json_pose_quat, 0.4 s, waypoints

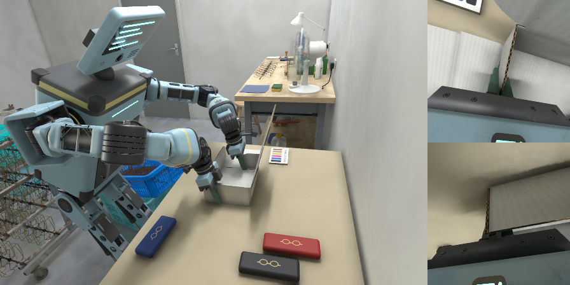R 513 -71 842, 33 0 -94, 1 100 0, 10. L 562 159 837, 28 2 -96, 6 -100 -1, 3. Base. Camera 756 -799 1452, -29 85 -45, 96 28 -8
{"right": {"position": [0.513, -0.071, 0.842], "rotation": [0.169, 0.003, 0.986, -0.001], "gripper": 0.010}, "left": {"position": [0.562, 0.159, 0.837], "rotation": [0.007, -0.990, -0.028, -0.140], "gripper": 0.003}, "base": [0.000, 0.000, 0.000]}

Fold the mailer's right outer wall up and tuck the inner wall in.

{"right": {"position": [0.515, -0.070, 0.828], "rotation": [0.173, 0.008, 0.985, -0.007], "gripper": 0.000}, "left": {"position": [0.560, 0.161, 0.835], "rotation": [0.014, -0.991, -0.018, -0.132], "gripper": 0.014}}
